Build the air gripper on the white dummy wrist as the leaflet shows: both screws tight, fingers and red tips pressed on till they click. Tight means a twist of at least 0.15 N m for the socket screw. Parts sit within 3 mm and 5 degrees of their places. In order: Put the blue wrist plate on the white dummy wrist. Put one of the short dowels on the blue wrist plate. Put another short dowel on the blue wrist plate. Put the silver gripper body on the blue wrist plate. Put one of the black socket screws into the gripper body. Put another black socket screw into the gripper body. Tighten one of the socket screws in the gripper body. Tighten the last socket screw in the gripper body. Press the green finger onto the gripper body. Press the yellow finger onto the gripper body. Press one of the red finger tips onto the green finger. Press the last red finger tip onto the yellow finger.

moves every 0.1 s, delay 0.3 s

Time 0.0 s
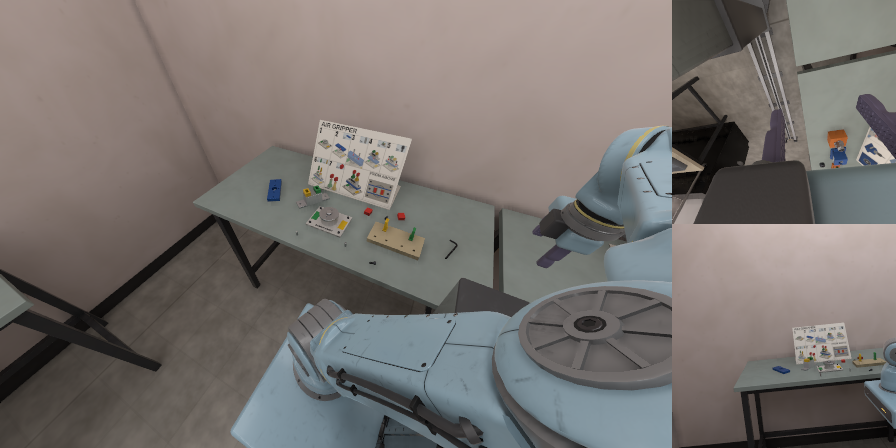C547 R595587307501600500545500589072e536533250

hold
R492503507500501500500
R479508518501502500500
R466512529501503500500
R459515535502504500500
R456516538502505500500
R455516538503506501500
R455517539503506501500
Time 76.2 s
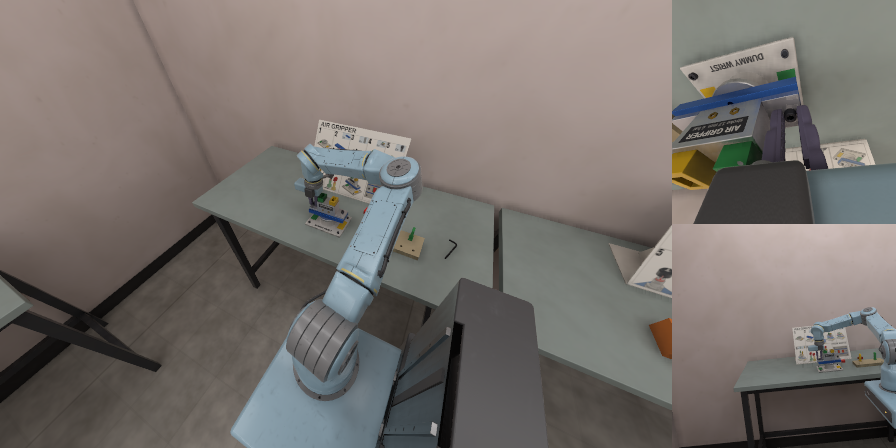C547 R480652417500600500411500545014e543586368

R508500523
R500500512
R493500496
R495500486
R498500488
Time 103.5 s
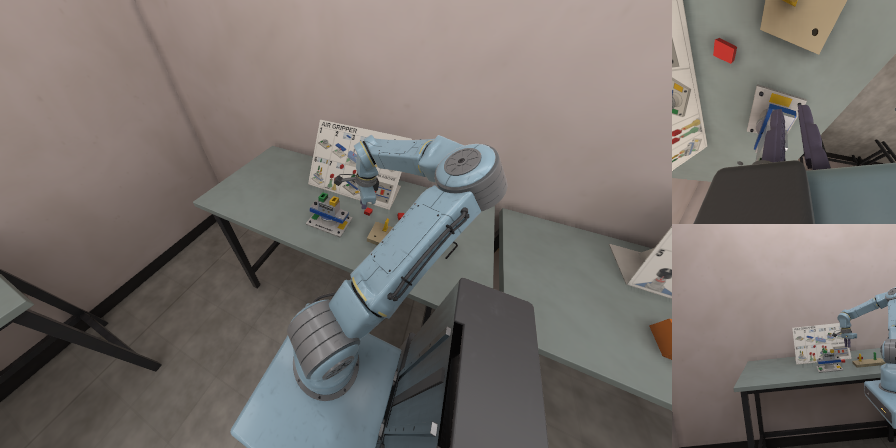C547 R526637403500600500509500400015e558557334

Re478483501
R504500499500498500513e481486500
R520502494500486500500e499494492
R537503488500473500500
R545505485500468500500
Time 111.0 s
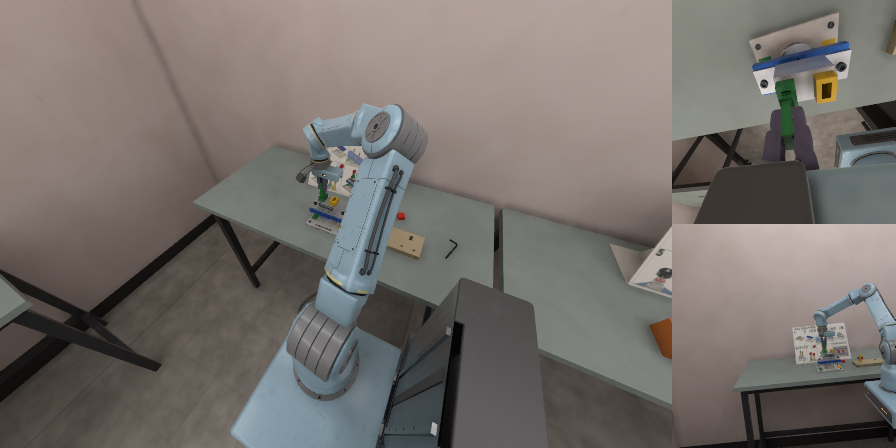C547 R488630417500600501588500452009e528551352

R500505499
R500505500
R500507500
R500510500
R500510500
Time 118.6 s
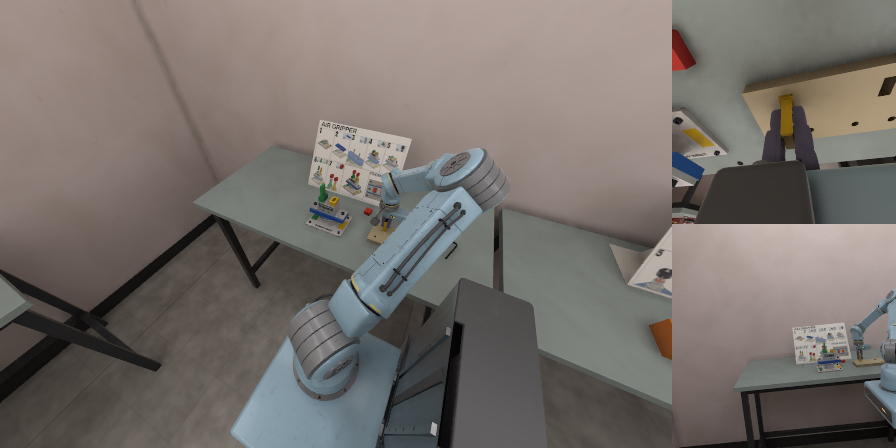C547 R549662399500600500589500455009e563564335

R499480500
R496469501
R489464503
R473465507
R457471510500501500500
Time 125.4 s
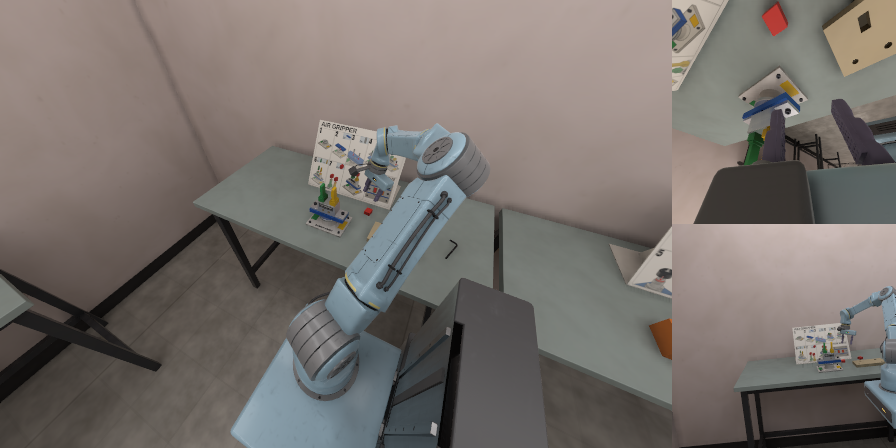C547 R536636417470596500550515415048e560565340

R548524508491517511500
R544522508492513508500
R537521507494510506500
R530522506495508505500
R518520504497505503500e500534511
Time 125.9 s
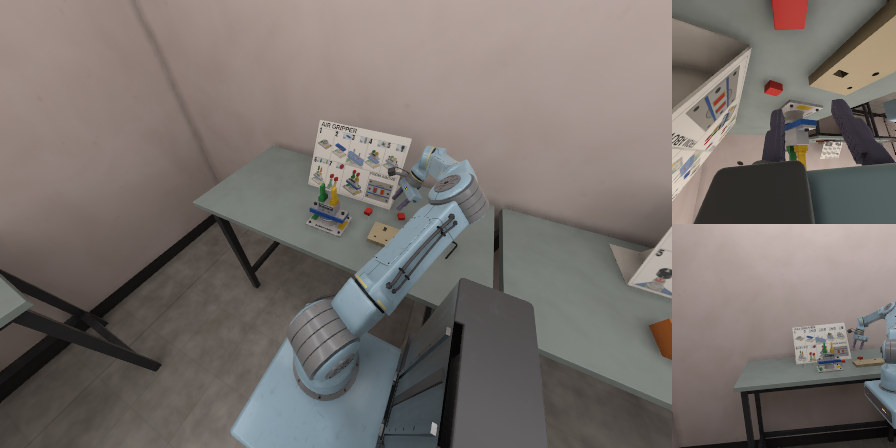C547 R564649422448585499511506401048e569590347

R505515502
R499509500
R498504500
R499503500
hold
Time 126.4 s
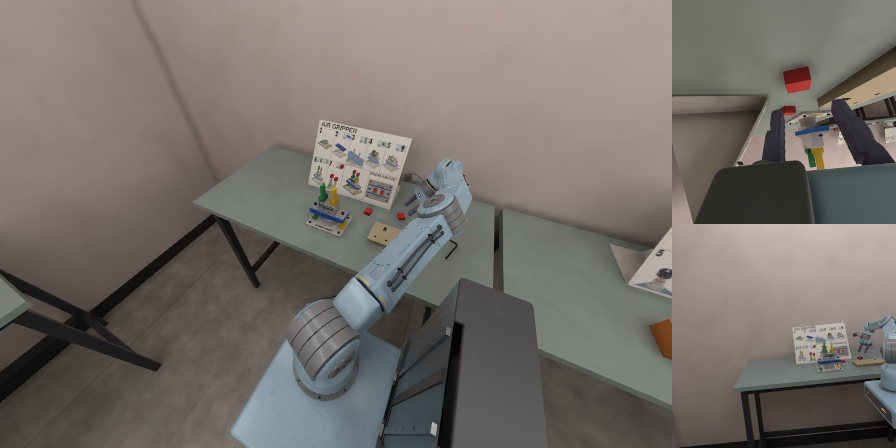C547 R575659424442582500501500400048e569604352

hold
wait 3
R494511500499501500500
R489522499499502500500
R489523498
R493515497
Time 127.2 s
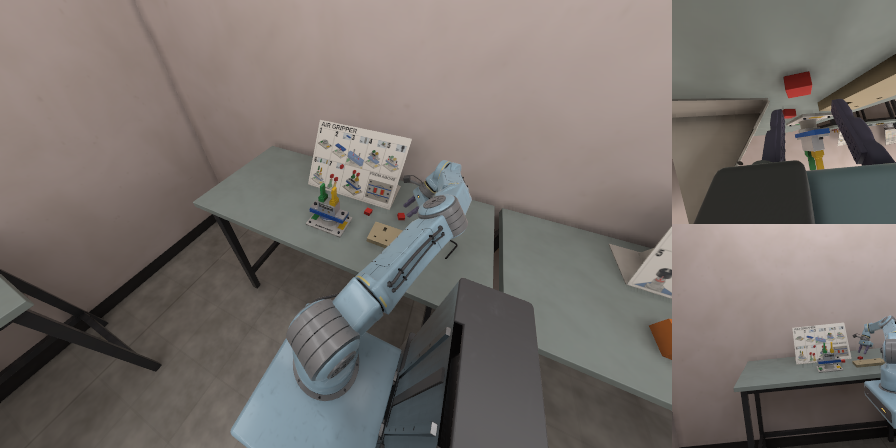C547 R574660424443582500501500400048e569604352

R497508498
R499503499
R500500499
R500500499500500500460
R500500500500500500460
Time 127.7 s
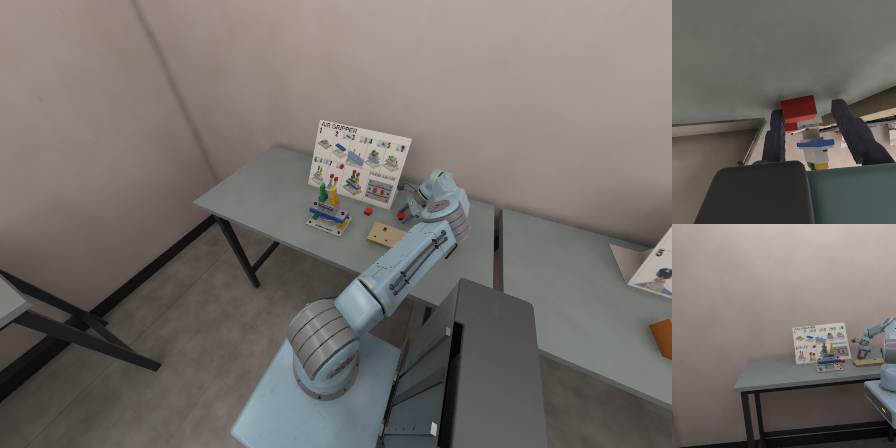C547 R570669423443582500499499400048e571606350

R500500500500500500460
R500500500500500500461
hold
hold
hold
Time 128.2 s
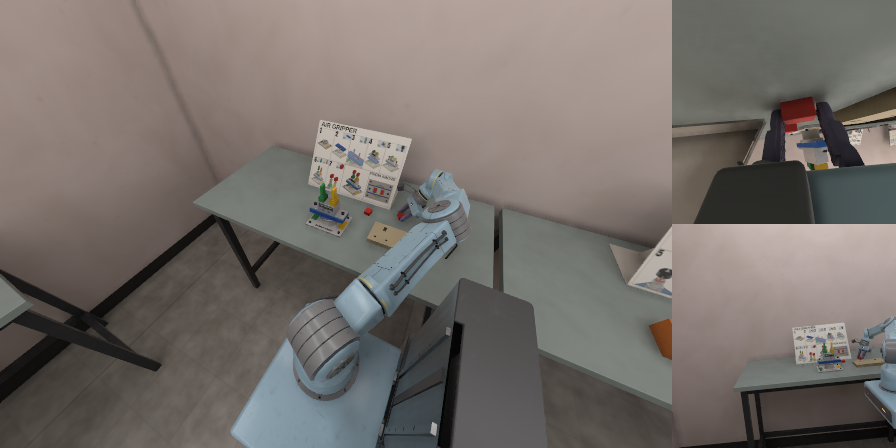C547 R570669423443582500499499400030e572606349

hold
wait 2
R500489500
R499476500
R496462499501499500500
R493456499503497500500
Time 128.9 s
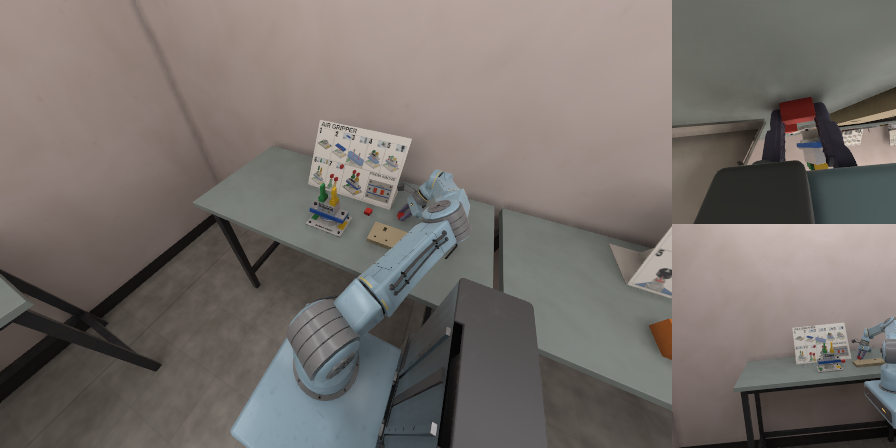C547 R570669423443582500499499400029e572605349

R490453499508491501500
R487455499515485502500
R484455499521479502500
R482454498525476501500
R476460498526474501500
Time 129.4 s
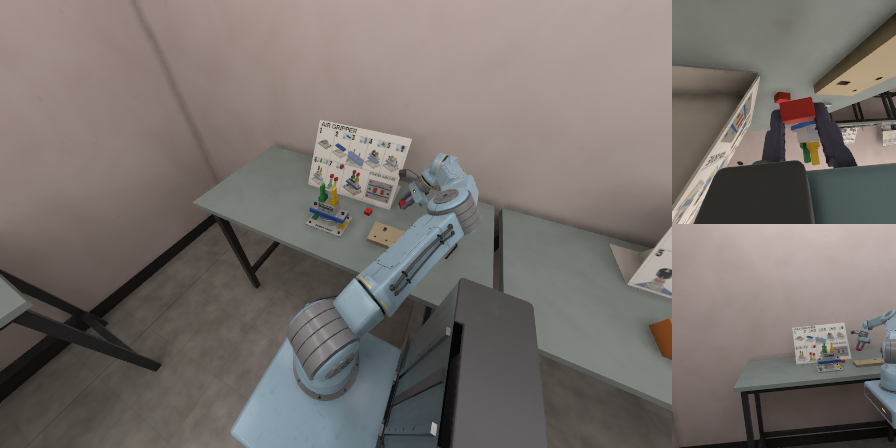C547 R567647422442581502508508401029e572590344

R471469497526474500500
R466479496527475500500
R464485495528475499500
R464491496528476498500
R463493496528476498500
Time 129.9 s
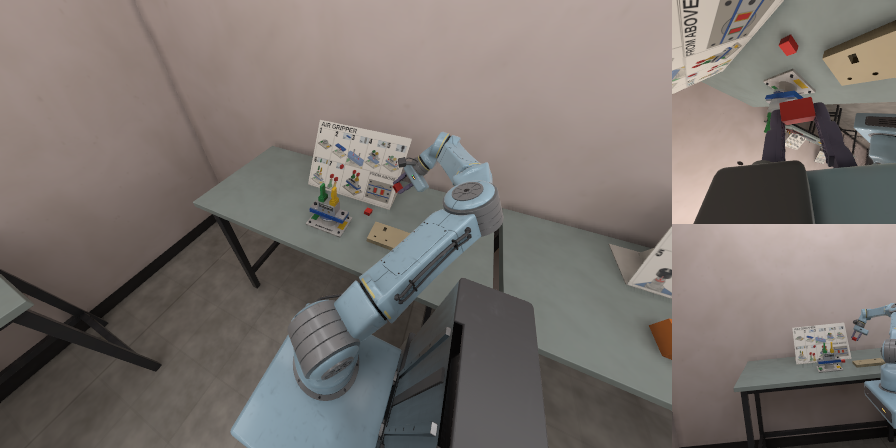C547 R554627421438578512550550429029e575581334

R463494496528476497500
R464495496528477496500
R463494496529478496500
R463494495529478495500
R463494495529478494500
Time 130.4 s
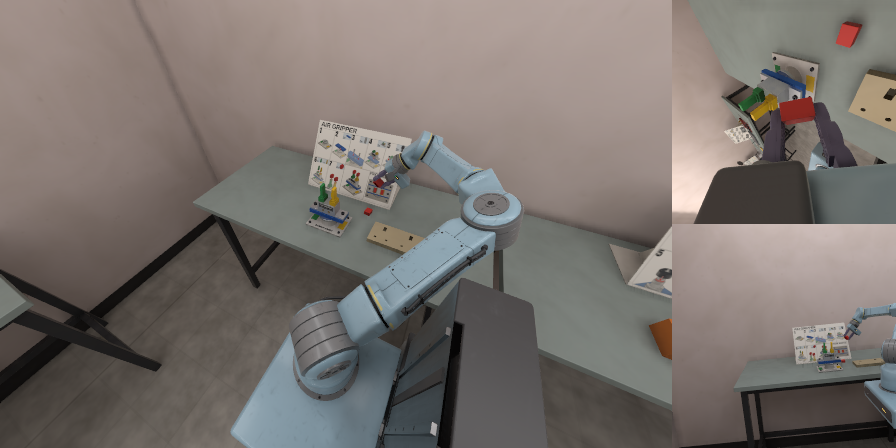C547 R534622419434572522572568491029e580584327

R461494495529478494500
R459493495529479493500e499499501
R456493494530480492500e496495504
R452493493529481492500e495497507
R452494493527483493500e493499512
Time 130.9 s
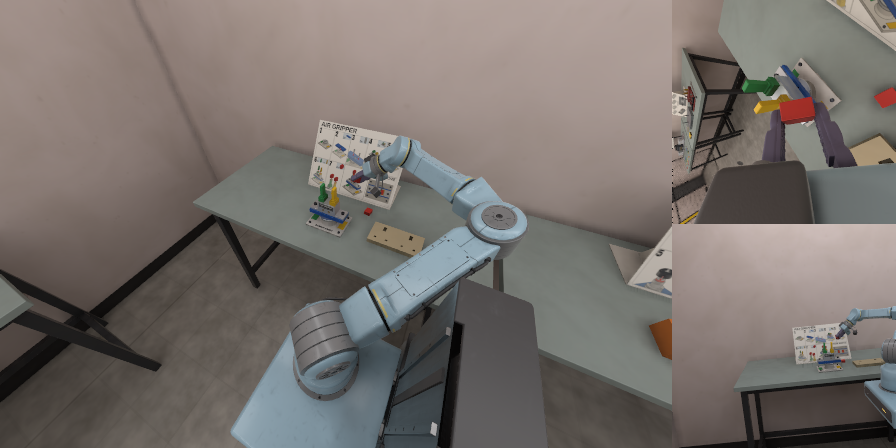C547 R513619417431565531569547555029e581588327

R459498494521487494500
R470504496514491496500
R485508498507496498500
R495509499
R500506499
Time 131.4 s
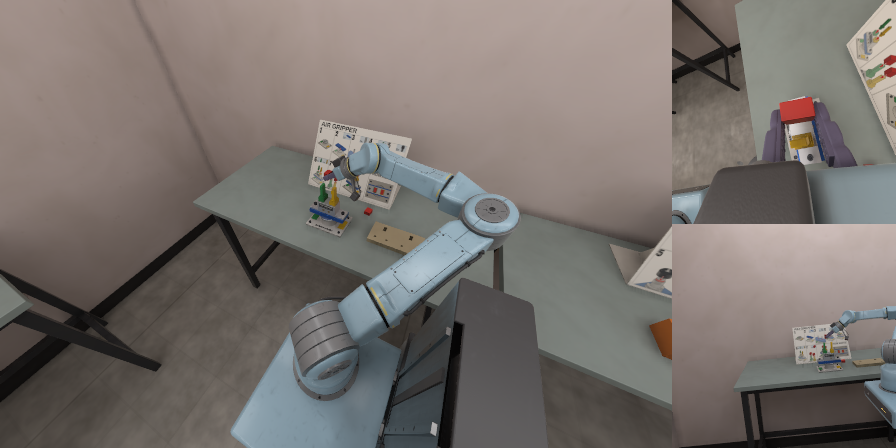C547 R489617414429559539550504586029e578586332

R501504501
hold
hold
hold
hold
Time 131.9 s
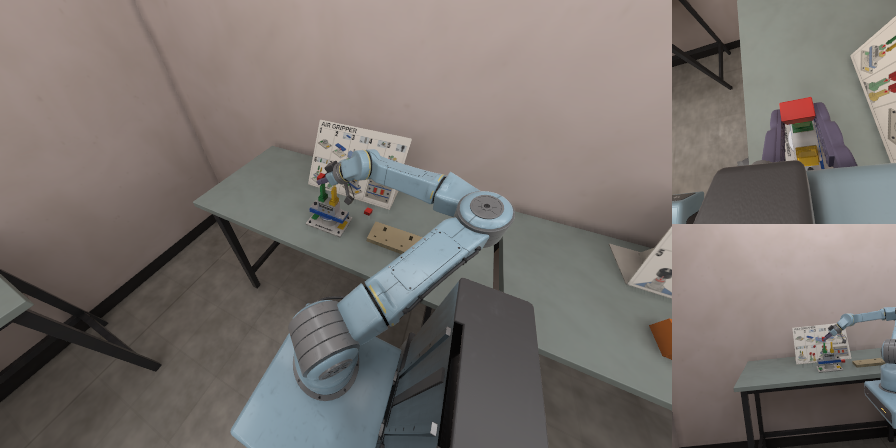C547 R487620414429558540548500588029e578587333

hold
R501501500499500500500
R502503499498500499500
R503505500497500498500
R502505500
R500505500
R499505500
R500505500
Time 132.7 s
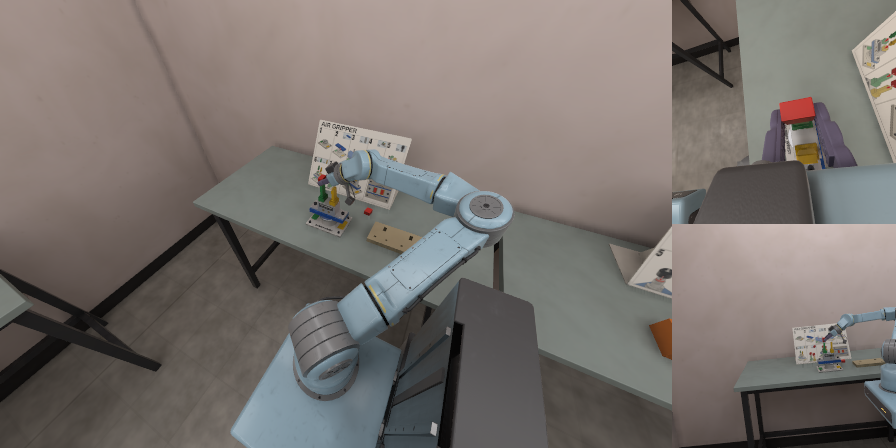C547 R488621414430560538549502587029e577586333

R500506500
R500506500
R500505500
R501506500
R501507500
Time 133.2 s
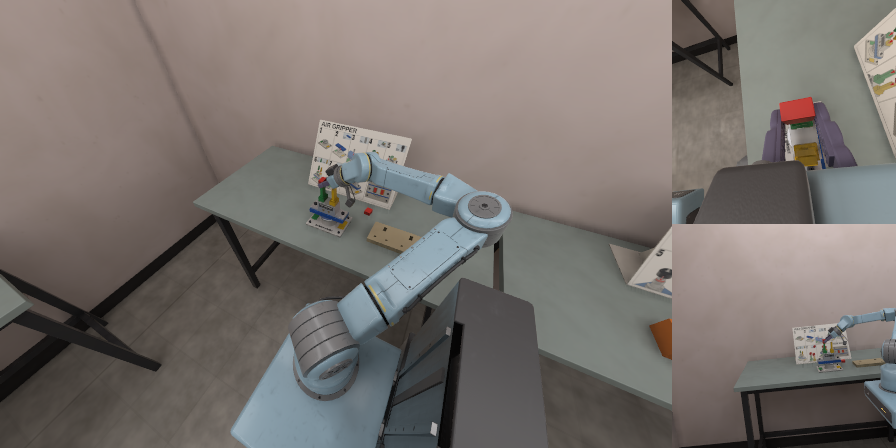C547 R487624414430560538548501587029e578588334

R500507500
R500506499
R500508500
R501509500
R501510500
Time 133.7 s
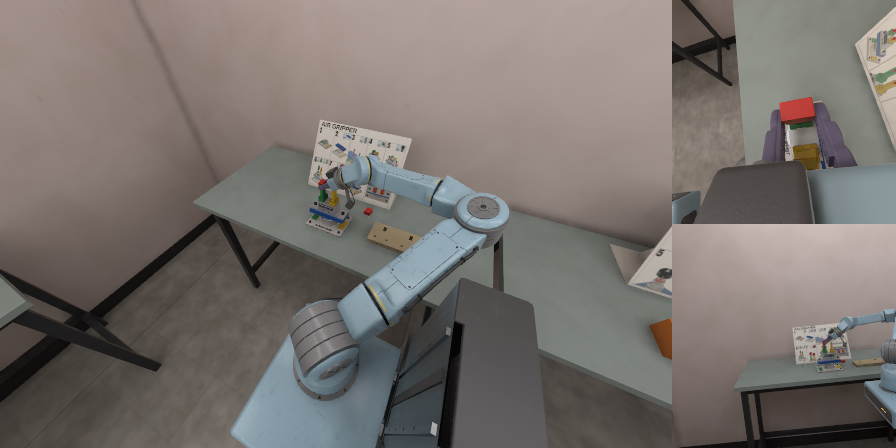C547 R487626414430560538548501588029e578589334

R500509499
R500509500e499498501
Re498498502
hold
hold
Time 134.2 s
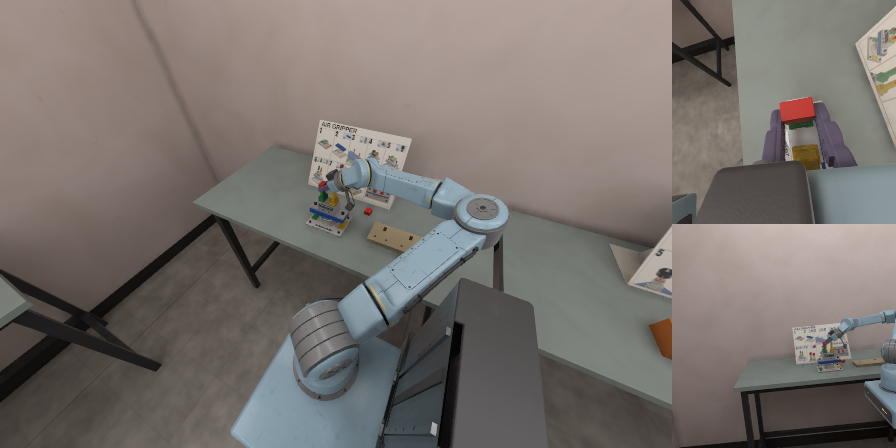C547 R487628414429559539548500588029e578589334

R500504500
R500500500
R500499499
R500499499499500500500
hold
hold
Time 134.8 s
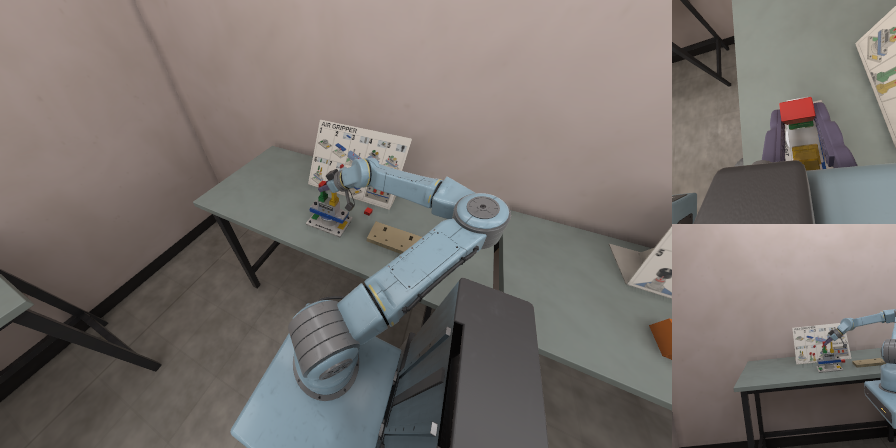C547 R487628413430560538548501587029e578588334

hold
R501499500500500500510
hold
hold
R500500500
hold
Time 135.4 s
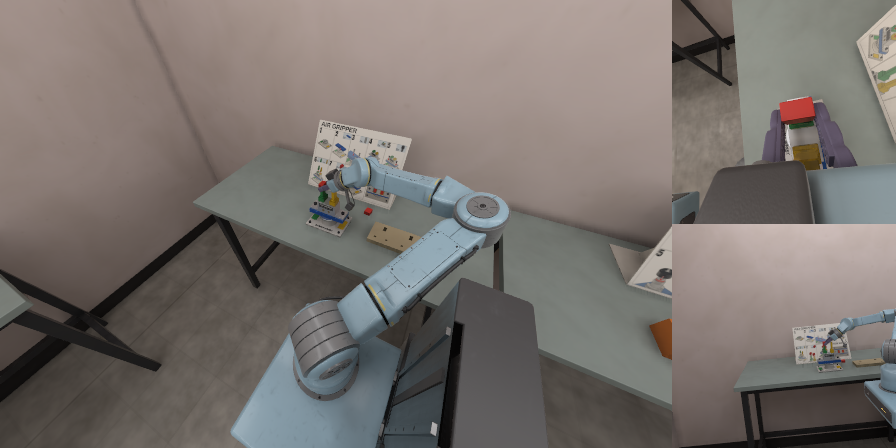C547 R487628413430560538548502588033e578588334

hold
R500500499
R500498498
R504489497
R508481496499500500500
R512478495495504502500
R515481497490509505500
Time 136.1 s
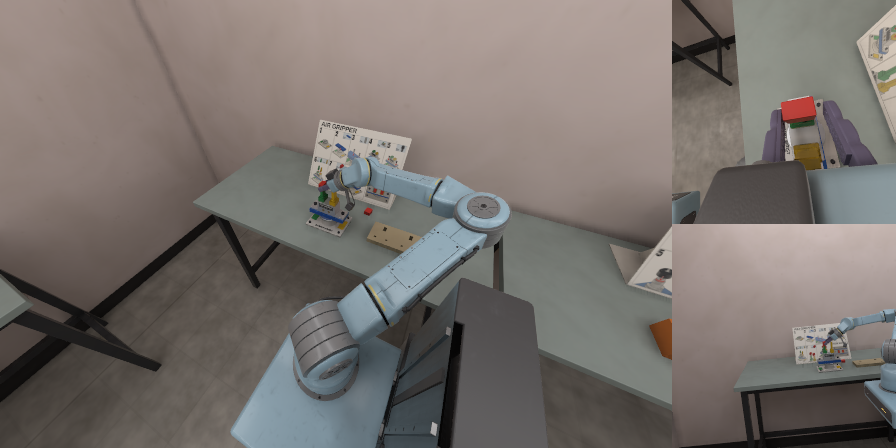C547 R488627413430560538548502587039e578587333

R522489503484515508500
R527498508480518509500
R519501506486512506500e499492494
R507501502e497489496
Re495487498
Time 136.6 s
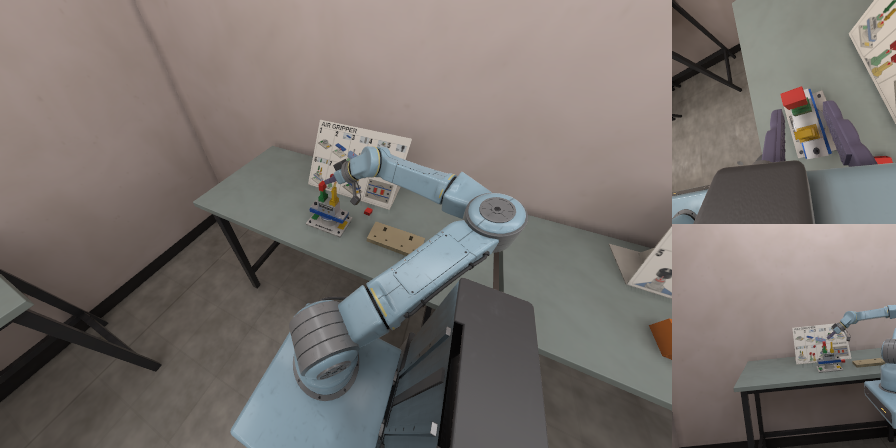C547 R496618412431561538561521576039e580583326

R505501502495504502509
R516502505485513507500
R525503508478521511500
R526504509476523512500
R525504508475524512500
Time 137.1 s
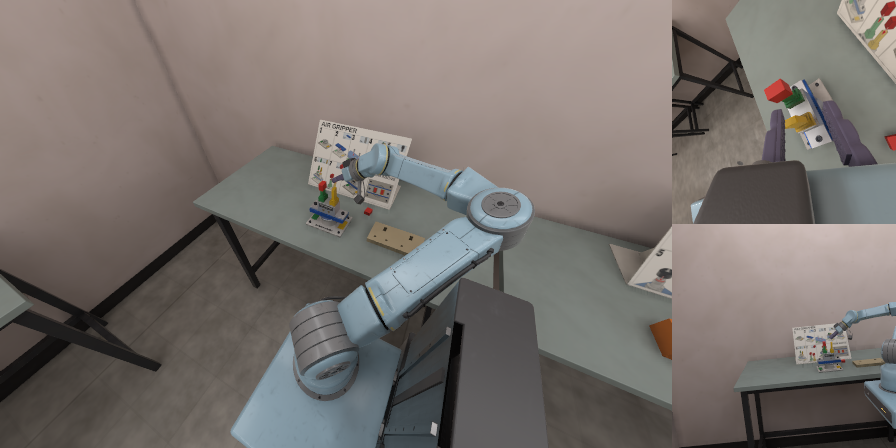C547 R502618414431562538568536564041e578578325

R524504508475524512500
R523503508475524512500
R522503508476523512500
R522503508476523512500
R522503507476524512500
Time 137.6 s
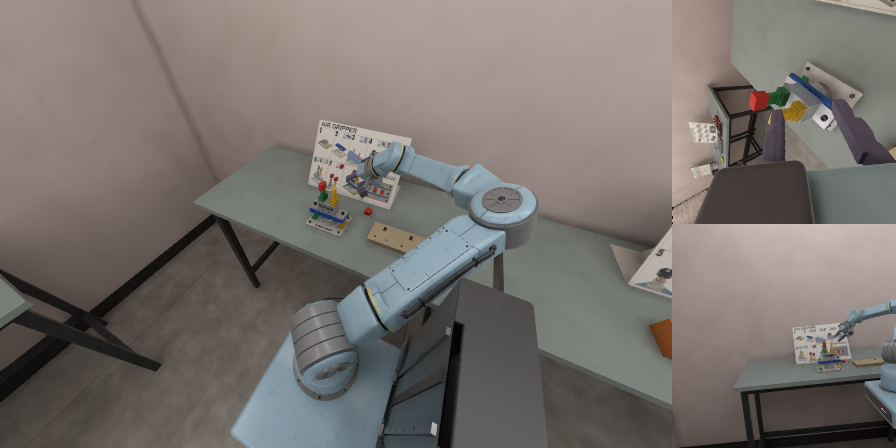C547 R515620418434564539571570507048e576573323

R522504508476525512500
R521505507477524512500
R522507507477524512500
R521510507477525512500
R519513507477525512500
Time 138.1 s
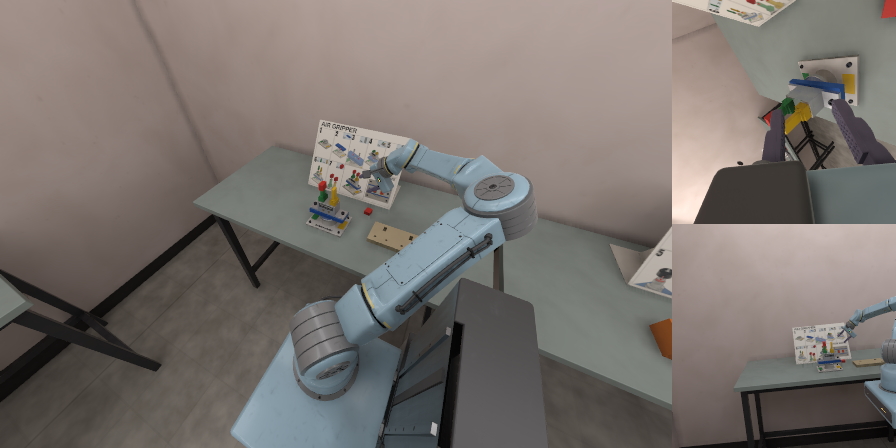C547 R527622422436566540543573447048e572568324

R517517506478525512500
R515522505478525512500
R512526504478525512500
R510529503478525512500
R508531502479525512500
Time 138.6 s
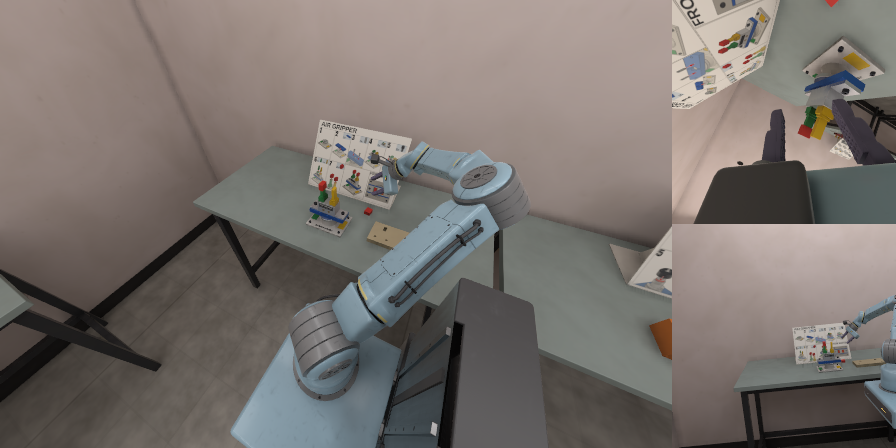C547 R538629426439568540493546412048e569566329

R506532502482522511500e503514510
R506533502486517508500e507519508
R506533502492510504500e510523506
R502533503497504502500e511526507
R500529504e508523507
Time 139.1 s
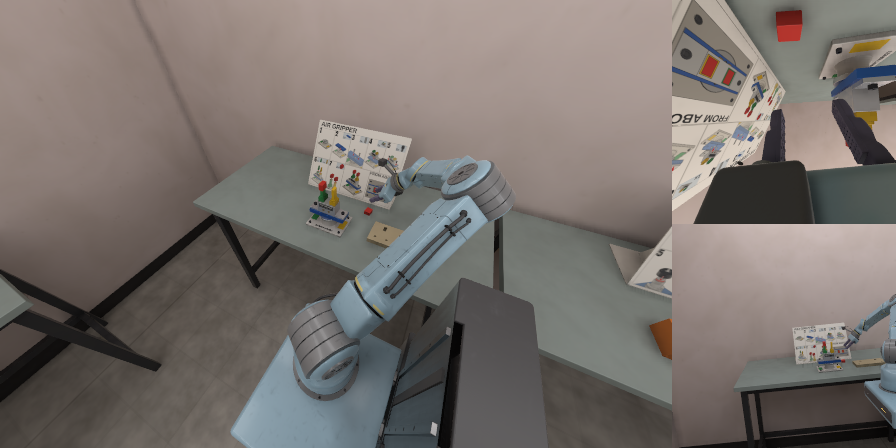C547 R542645427441570541448506415048e569572335

R498520504
R497510502
R498504501
R499502501
hold
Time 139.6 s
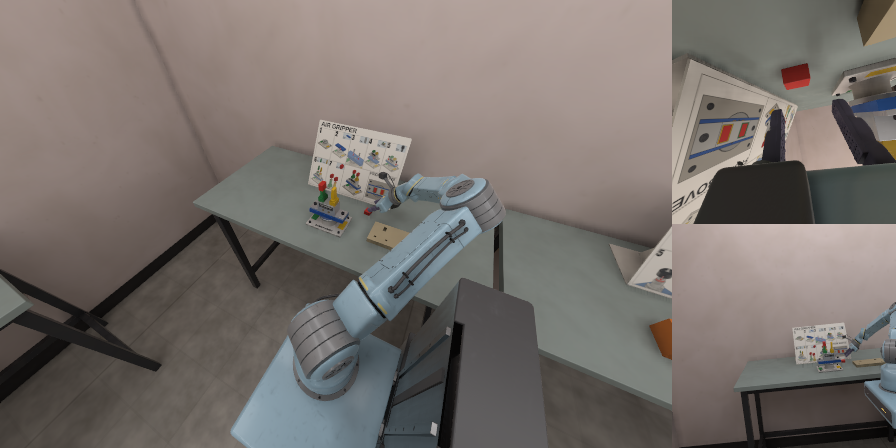C547 R543659429442570541443500418048e572582338

hold
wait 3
R495512502499501500500
R491522505499502500500
R490522505
R493515502
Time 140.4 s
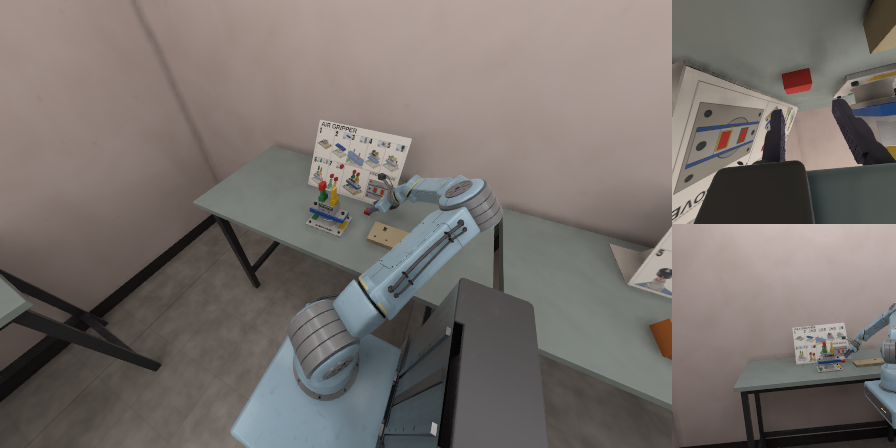C547 R542660429442570541443500418048e572583339

R496508500
hold
R499500500
R499499500500500499460
R500500500500500499460
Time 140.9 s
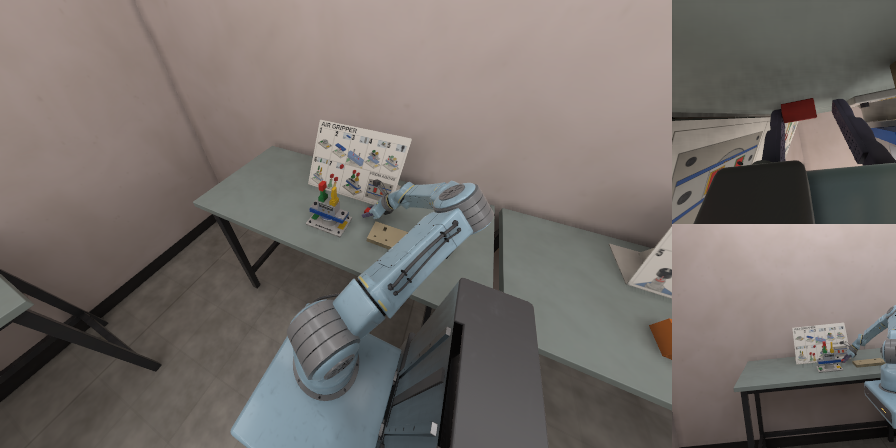C547 R538669431443571541441499419048e572588342

R500500500500500500460
R500500500500500500464
hold
hold
hold
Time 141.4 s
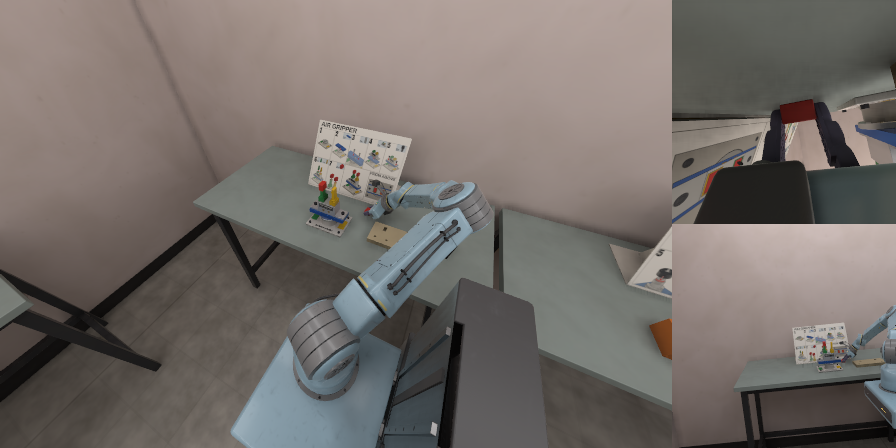C547 R538669431443571541441500419030e572587342

hold
R500489500
R500478500
R499466499499500499500
R497461498498500497500
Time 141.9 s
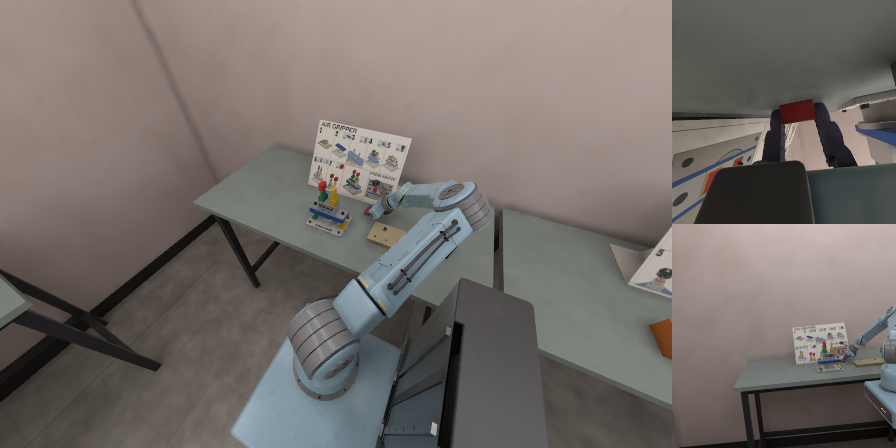C547 R538668431443571541441500419029e571586342

R495459497494499489500e474456498
R493459496489498481500e463451503
R490461494485498475500e452451508
R488464492483499471500e445456510
R483469490482498469500e445466513
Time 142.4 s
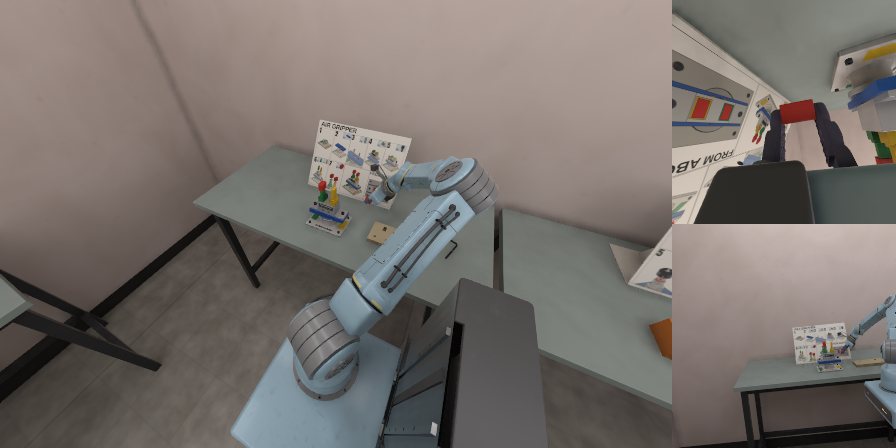C547 R536647429454582534443502418029e561566341

R479473489482498469500e449476515
R476478488482498469500e453486518
R474481487481498469500e456495522
R472482487481499470500e458502524
R471481487481499471500e458507525
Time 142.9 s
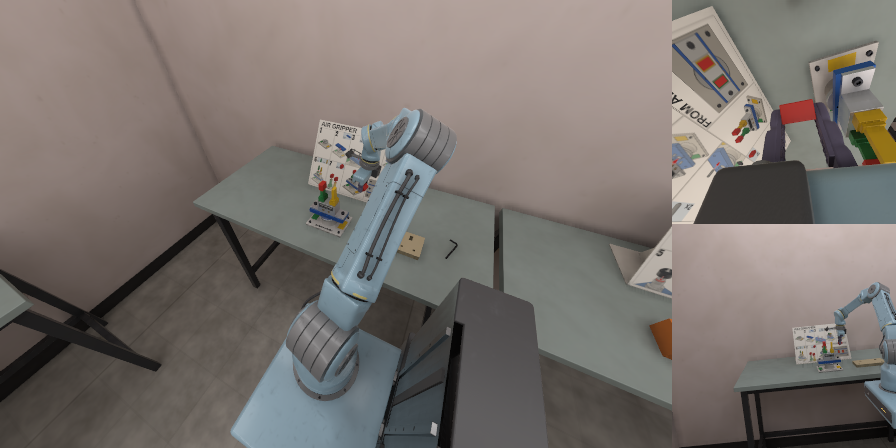C547 R526631424505600503447505415029e534550347

R469480487482498472500e458510524
R467480488483498474500e457511522
R469486489486499479500e462510518
R474494491490500485500e471510514
R484502494494500491500e485510510
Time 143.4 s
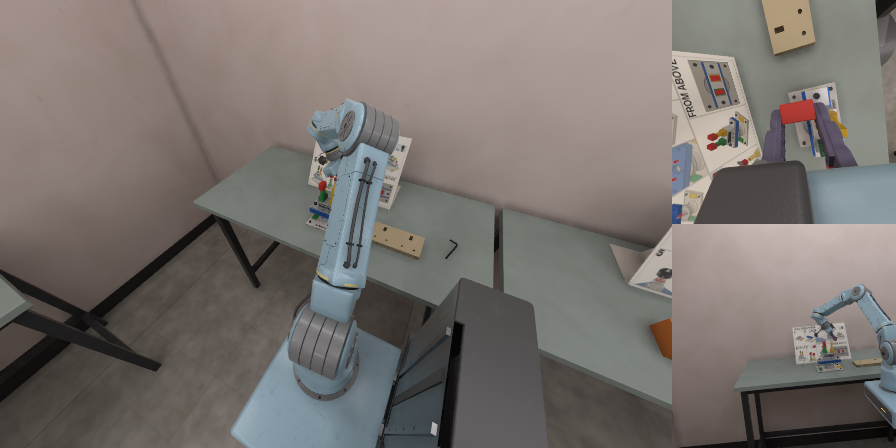C547 R510620417553581473452502412029e512553359

R494507497e498508507
R499507499e505506505
R500505500e506505503
Re503503502
hold
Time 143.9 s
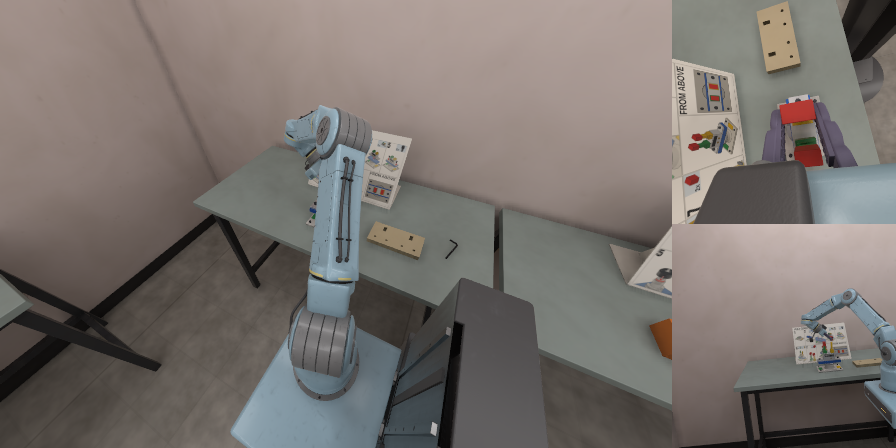C547 R502620414564569466452501412029e505557364

hold
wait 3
R498502500
R497504499501500501500e506504502
R497505499e509506503
R500505500e508506503
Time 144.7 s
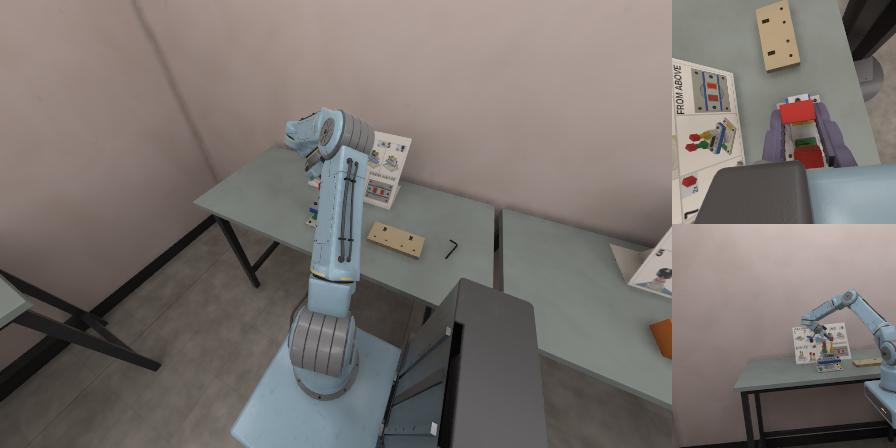C547 R502621414563569466452501412029e506558364

R500506500
R500506500
R500507500
R499506501
R500506501
